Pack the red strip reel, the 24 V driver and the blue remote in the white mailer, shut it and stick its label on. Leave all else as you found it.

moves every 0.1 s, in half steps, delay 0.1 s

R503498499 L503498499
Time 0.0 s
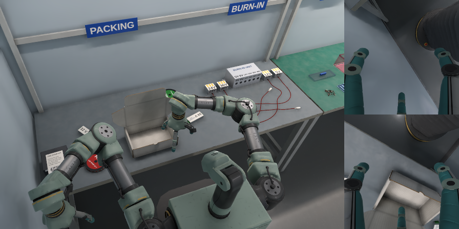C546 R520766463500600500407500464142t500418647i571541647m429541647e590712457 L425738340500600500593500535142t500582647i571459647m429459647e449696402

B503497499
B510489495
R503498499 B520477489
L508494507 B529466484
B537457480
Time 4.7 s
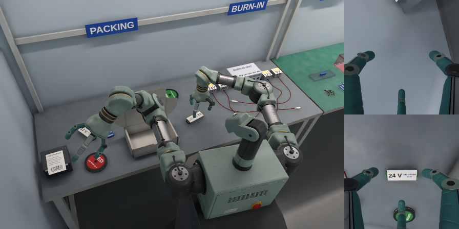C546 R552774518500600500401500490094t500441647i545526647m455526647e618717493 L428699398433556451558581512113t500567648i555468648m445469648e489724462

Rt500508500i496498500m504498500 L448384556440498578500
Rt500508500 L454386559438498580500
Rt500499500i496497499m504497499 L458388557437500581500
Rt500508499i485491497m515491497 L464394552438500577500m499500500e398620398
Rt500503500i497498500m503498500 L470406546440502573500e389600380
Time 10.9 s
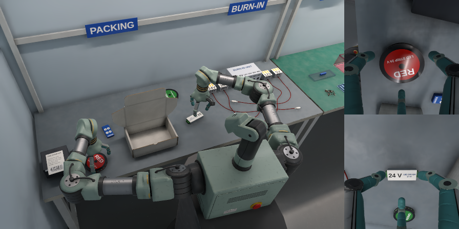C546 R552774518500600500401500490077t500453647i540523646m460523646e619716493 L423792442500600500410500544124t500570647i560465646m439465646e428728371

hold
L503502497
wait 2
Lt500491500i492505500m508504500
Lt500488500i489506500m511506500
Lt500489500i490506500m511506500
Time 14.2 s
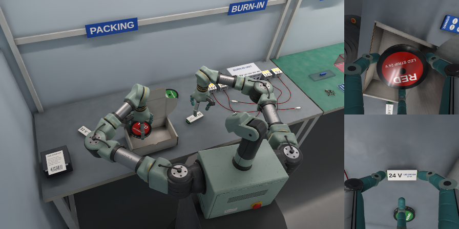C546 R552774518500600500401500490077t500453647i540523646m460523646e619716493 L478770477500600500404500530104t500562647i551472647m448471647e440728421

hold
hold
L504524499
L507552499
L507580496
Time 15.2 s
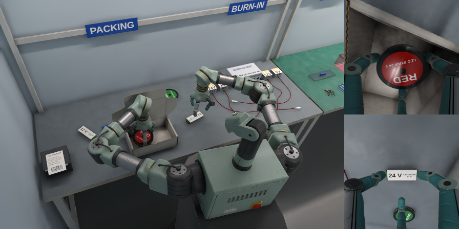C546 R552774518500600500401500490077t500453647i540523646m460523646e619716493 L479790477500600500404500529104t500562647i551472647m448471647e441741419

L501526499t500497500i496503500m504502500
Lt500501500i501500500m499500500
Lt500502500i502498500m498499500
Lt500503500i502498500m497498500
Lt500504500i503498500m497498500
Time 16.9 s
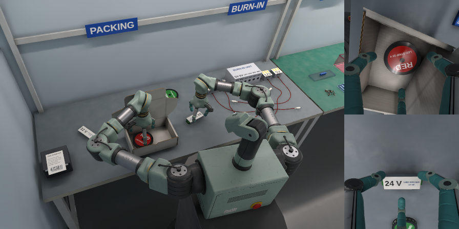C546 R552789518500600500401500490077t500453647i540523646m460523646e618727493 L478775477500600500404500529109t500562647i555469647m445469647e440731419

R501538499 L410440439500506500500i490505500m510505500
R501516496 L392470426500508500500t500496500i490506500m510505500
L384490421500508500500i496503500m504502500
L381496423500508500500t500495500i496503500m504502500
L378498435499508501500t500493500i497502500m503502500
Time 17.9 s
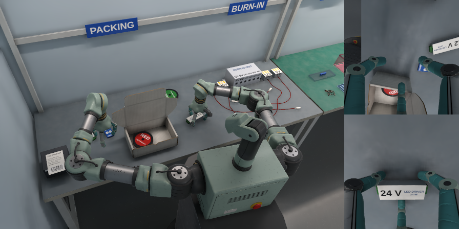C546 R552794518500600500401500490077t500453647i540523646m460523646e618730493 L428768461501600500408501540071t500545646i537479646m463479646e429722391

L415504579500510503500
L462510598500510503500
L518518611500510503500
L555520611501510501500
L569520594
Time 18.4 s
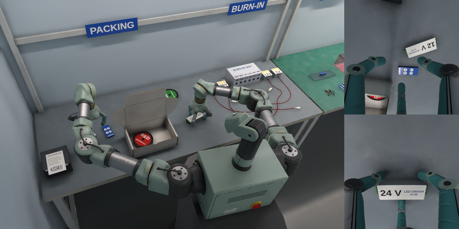C546 R552794518500600500401500490077t500453647i540523646m460523646e618730493 L421771480500600499411501546076t500546647i540477646m460477646e435721412

L561514572501506501500
L540508542
hold
hold
hold
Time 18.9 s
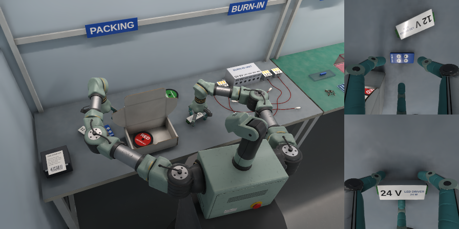C546 R552794518500600500401500490077t500453647i540523646m460523646e618730493 L428773490500600500413500549076t500546647i540477646m460477646e440722420

R501498499
hold
Rt500509500i493496500m507496500
Rt500512500i490494500m510494500
Rt500512499i490494500m510494500
Rt500506499i492495500m508495500
Rt500505500i496498500m499501500
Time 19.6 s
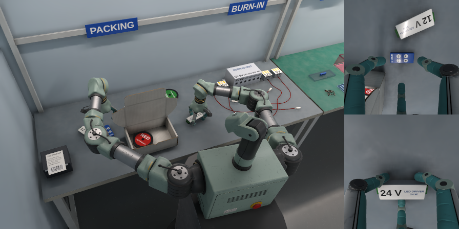C546 R552794518500600500401500490056t500465646i531518646m468519647e618730493 L428773490500600500413500549076t500546647i540477646m460477646e440722420

Rt500501500i499500500m501499500
Rt500504499i495498498m506496498
Rt500507498i490495497m512493497
Rt500509497i488493496m514492496
Ri490495497
R503482497t500509498i491498498m515491496
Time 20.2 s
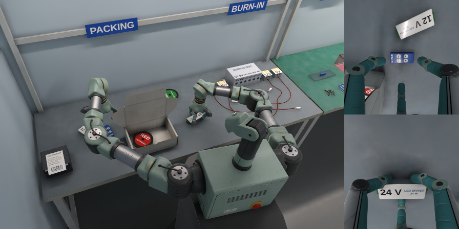C546 R552794518500600500401500490047t500470646i526512645m469518646e618730493 L428773490500600500413500549076t500546647i540477646m460477646e440722420

R503454497m515490495
R501416499i492501498
R501384499t500505498i492502498m512490496
R497374486500492500500t500504499i494503499m510491497
R488384464500480500500t500503499i496504500m509492497
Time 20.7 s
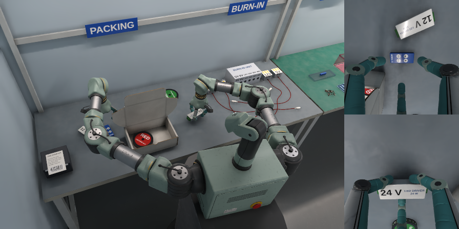C546 R552781518500600500401500490046t500471646i525512645m469518647e618720493 L428773490500600500413500549076t500546647i540477646m460477646e440722420

R474414439500462500500t500502499i497504500m509493497
R462448415500444500500i497500499m510495497
R450476403500432500500i498499499
R442492397500426500500i497499499
R431498409500424500500t500504499i495500499m511493497
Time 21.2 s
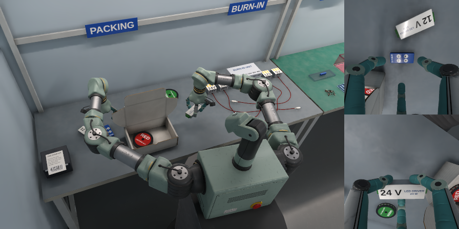C546 R545768504500600500409500458047t500470646i526512645m469519647e613711492 L428773490500600500413500549076t500546647i540477646m460477646e440722420

R416500422500424500500t500505499i493500499
R403502441500424500500
R392504455500424500500m511492497
R386504466500424500500t500503499i495501498m510493497
R383504469500426500500t500502499i496502499m509493498
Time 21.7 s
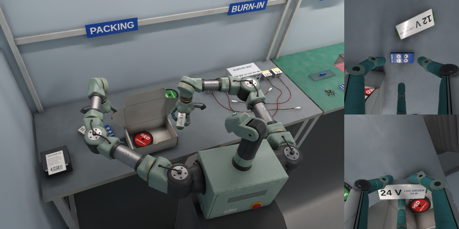C546 R525768490500600500445500416046t500471646i525512645m468518647e593709487 L428773490500600500413500549076t500546647i540477646m460477646e440722420

R393502473499432501500i497503499m508494498
R414500478500444503500t500502500m507495498
R444498485500462503500t500503499m509494497
R473498493501480501500i495501499m510493497
Ri496501499
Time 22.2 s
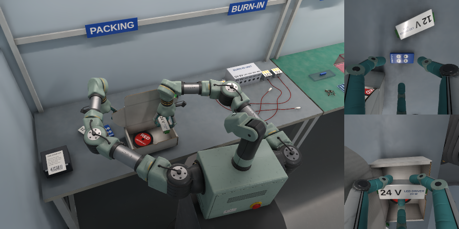C546 R506769486500600500484500401047t500471646i525513645m468518647e576708479 L428773490500600500413500549076t500546647i540477646m460477646e440722420

hold
R503496497
hold
R503500497t500504499i495500499m511493497
R507524499
R511552500500502500500
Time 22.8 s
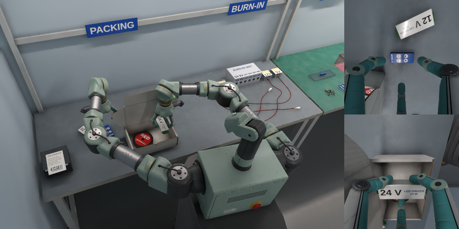C546 R505770486500600500486500401047t500471646i525513645m468518647e576709478 L428773490500600500413500549076t500546647i540477646m460477646e440722420

R510578502i495501499
R507588502t500503499i496501499e497570503
R504582499m510493497
R503570497i496502499m510494497
R503552497
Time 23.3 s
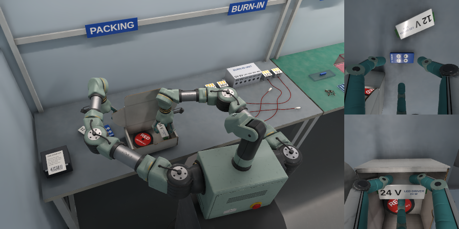C546 R506787486500600500485500401047t500471646i525513645m468518647e576721480 L428773490500600500413500549076t500546647i540477646m460477646e440723420

R503542497t500502499i497501499m507495498
R503526497t500501500i499500500m502498500
Rt500499500i501500500m499500500
Rt500498500i502501500m498501500
Rt500496500i503502500m498501500
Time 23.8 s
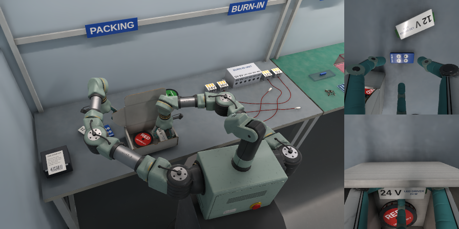C546 R506793486500600500485500401049t500470646i525512645m466519647e576725479 L428773490500600500413500549076t500546647i540477646m460477646e440723420

Rt500495500i504503500m497502500
Rt500490501i507505501m496503500
Rt500490500i507505501m498501499
Rt500490500i505505501m501500499
Ri503503501
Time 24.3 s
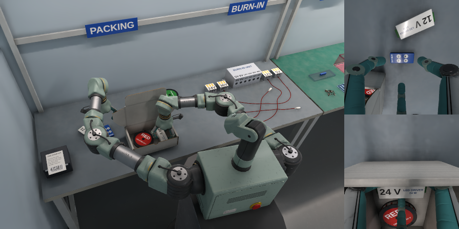C546 R506793486500600500485500401064t500460646i533518646m463521647e576725479 L428773490500600500413500549076t500546647i540477646m460477646e440723420

Rt500496501
hold
Rt500500501
hold
Rt500502500
Rt500502500
Rt500503500
R503482497t500503500 L501512499
R503456497 L501542499
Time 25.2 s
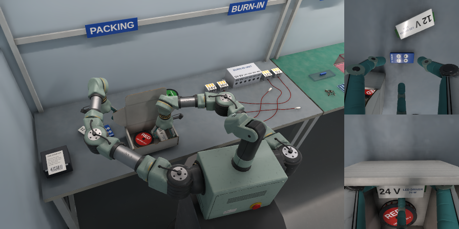C546 R506793486500600500485500401066t500458647i535520647m464521646e576724479 L428773490500600500413500549076t500546647i540477646m460477646e440723420

R504420499 L501574499
R504388499 L503594500
R516378499506492500500 L504590499
R533384496514478500500 L504574499
R557408498528458500500 L503548497
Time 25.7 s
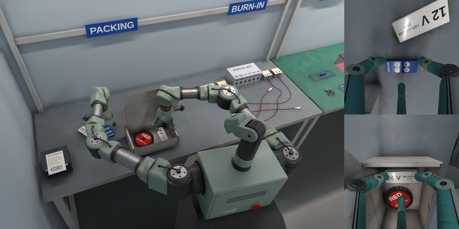C546 R507773486500600503489503401065t500459647i535520647m464521646e578710480 L428791490500600500413500549076t500546647i540477646m460477646e440732420

R575434500538438502500 L503524497
R589456500547426505500e599448535
R596468501549420511500
R599472504551418518500
R595470508548416523500
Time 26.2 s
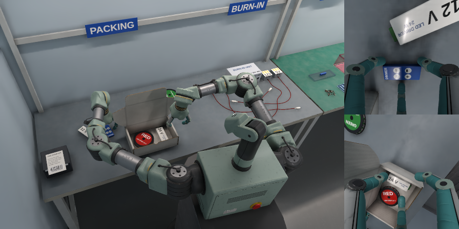C546 R524763488486594532535535413065t500459647i535520647m464521646e600698487 L428794490500600500413500549076t500546647i540477646m460477646e441734420

R586466520542416529500
R573458535539418534500
R557452556535418539500
R541444574531418543500
R530444580523424541500
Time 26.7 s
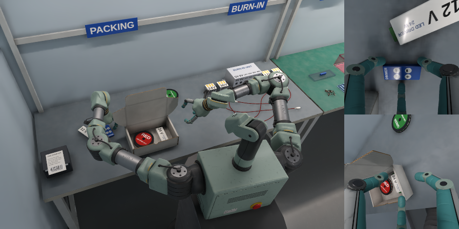C546 R537754496443575535562567459065t500459647i535520647m464521646e639704491 L428794490500600500413500549076t500546647i540477646m460477646e441734420

R520448572516436537500
R513456562511446534500
R509458555508452531500
R509462555507456530500
R509462552504458530500
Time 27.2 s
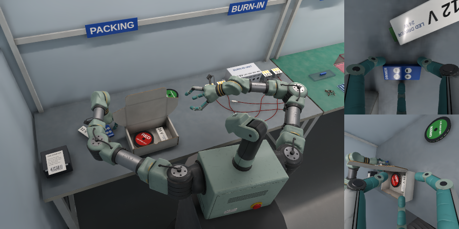C546 R539744510418556512555583490065t500459647i535520647m464521646e657715487 L428794490500600500413500549076t500546647i540477646m460477646e441734420

R509464550502460528500e489578505
R509466547501460530500e470586509
R508466545501460527500e453576512 Le506508509
R508470540500462525500e445552515
R507476527498472518500e453528512
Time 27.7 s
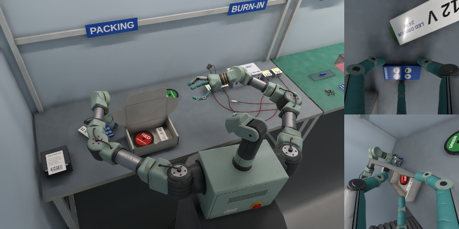C546 R541737520409539487539592503065t500459647i535520647m464521646e652729489 L428794490500600500413500549076t500546647i540477646m460477646e441735420

R504486513500484511500
hold
hold
hold
hold
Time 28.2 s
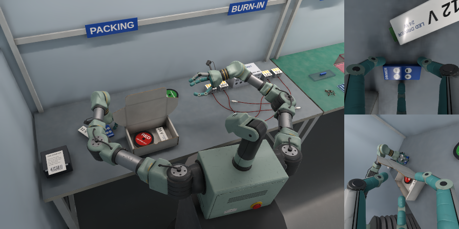C546 R541736522408534480534594506065t500459647i535520647m464521646e649730490 L428794490500600500413500549076t500546647i540477646m460477646e441735420

Lt500492500i494504500m506504500
Lt500488500i490506500m510506500
Lt500488500i490506500m510506500
Lt500494500i495503500m509505500
Lt500496500i496502500m504502500
Lt500497499m502501499
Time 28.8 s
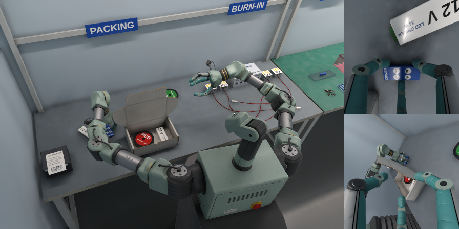C546 R541736522408534481534594506065t500459647i535520647m464521646e649730490 L428794490500600500413500549055t500535647i531483647m469482647e441735420

Lt500494498i492503498m506504498
Lt500491497i488506496m511507496
L503484497t500491497m513508496
L503458497t500491498m514509496
L501422499i492501498m515510495
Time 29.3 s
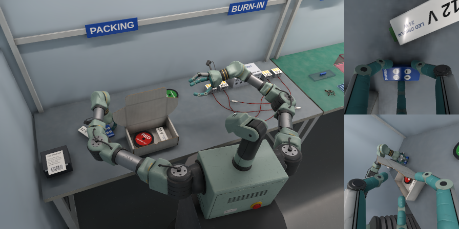C546 R541736522408534481534594506065t500459647i535520647m464521646e649730490 L428793490500600500413500549047t500530645i526487645m469482646e441734420

L501388499i492500499m513509496
L493374487t500494498i492499499m512509496
L475380463500502500500i493498499m511509496
L454408433500504500500t500496499i494498499m510509497
L433446409i495497499m510508497
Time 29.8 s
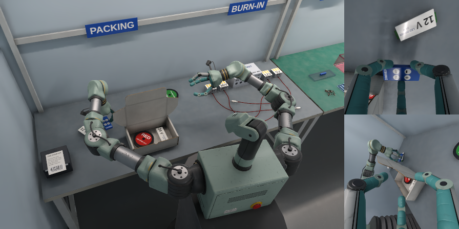C546 R541736522408534481534594506065t500459647i535520647m464521646e649730490 L426772487500600500413500549047t500529646i526486646m469482646e438721416

L441476393500506500500t500497499m510508497
L476494387499506499500t500496499i496502499m511506498
L528496394500508500500m510506498
L580496411500508500500
L614496431i496500499m509506497
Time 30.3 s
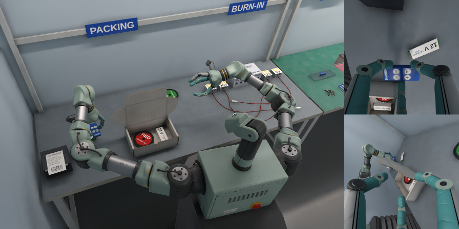C546 R541736522408534481534594506065t500459647i535520647m464521646e649730490 L420767466500600500415500553047t500530646i526487646m469481647e430721395

L632498447499506499500t500497499i496499499m508506498
L638500469499506499500i497499499m507505498
L636500499499506499500i497498499
L635502530499506499500
L631502554499506499500i496499499m508506498
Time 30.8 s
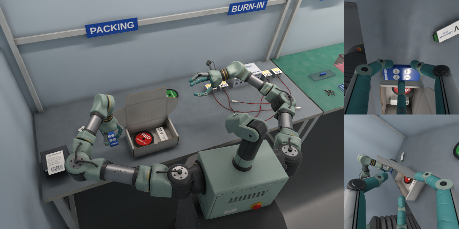C546 R541736522408534481534594506065t500459647i535520647m464521646e649730490 L446768458499600500418499557048t500530646i526486645m468481647e430723393

L628504565499506499500i495500499
L624504570500506500500t500496499m509507497
L614504565
L593502552501504499500
L567500535
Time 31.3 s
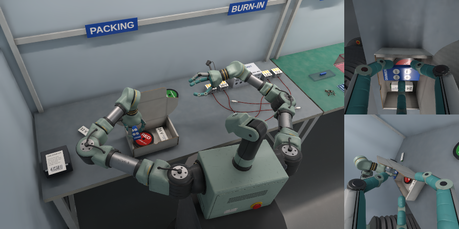C546 R541736522408534481534594506065t500459647i535520647m464521646e649730490 L472769472499600500420500560048t500530646i526487645m468482647e437725414

L537500517
hold
hold
hold
hold
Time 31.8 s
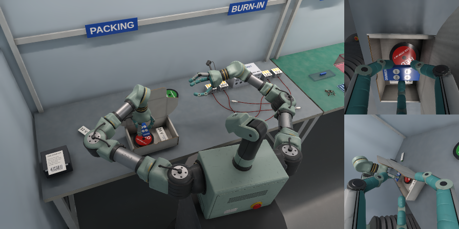C546 R541736522408534481534594506065t500459647i535520647m464521646e649730490 L478770475500600500421500561048t500530646i526487645m468482647e439726418

L501496499
hold
L500506497
L496528499i496499500e503528500
L496554499
L496572499
L499576499
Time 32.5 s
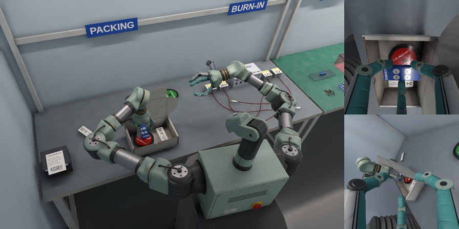C546 R541736522408534481534594506065t500459647i535520647m464521646e649730490 L477777475500600500421500561048t500530646i526486646m468482647e439731417

L500564500t500497499i496498499m508506498
L501550499m507506498
L501538499t500498499i497498499
L501528499t500499500i498499500m504503499
L501516499t500499500i500501500m501500500
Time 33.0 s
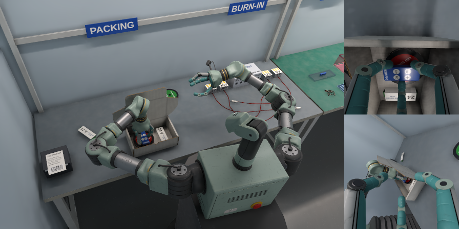C546 R541736522408534481534594506065t500459647i535520647m464521646e649730490 L477788475500600500421500561048t500530646i525486646m468482647e439738416

Lt500501500i502500500m499499500
Lt500503500i503499500m498499500
Lt500504500i504497500m497499500
Lt500508500i507495500m495497499
Lt500507500i506495500m498498499
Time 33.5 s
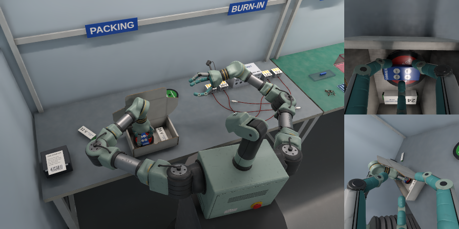C546 R541736522408534481534594506065t500459647i535520647m464521646e649730490 L477789475500600500421500561057t500535646i530484646m464480647e439738416

Lm500500499
Li503498501m502501500
Lt500501500
hold
Li500499500
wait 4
L500498497
hold
hold
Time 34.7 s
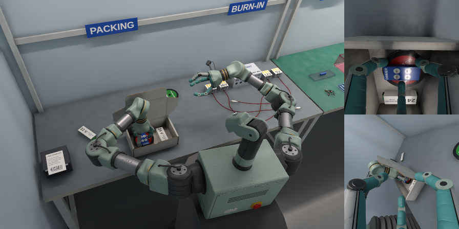C546 R541736522408534481534594506065t500459647i535520647m464521646e649730490 L477789475500600500421500561065t500540646i535480647m465480647e439738416

hold
R475498488 L501470499
R444502479 L501440499
R407506468 L497402494
R386508460500502500500 L489384489501504501500
R378508457 L466388468511516506500t500496500i495504499m506503499
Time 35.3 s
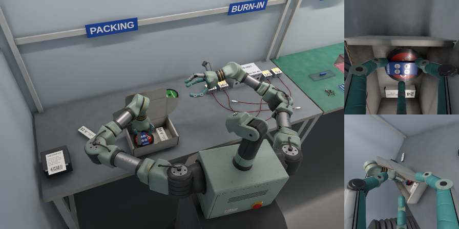C546 R531737519408534480534594506065t500459647i535520647m464521646e641731491 L477780475500600500421500561065t500540646i535480647m465480647e438731416

R379506456 L440404447523530509500t500498500i498501500m502501500
R394502460 L416432425532542510500t500495499i493504498m507504498
R407498462 L402450417537548509500t500500501i501500500m499500500
R427496468504500501500 L395462421540552506500t500501501
R445496472511498503500 L391466436542554503500t500502501
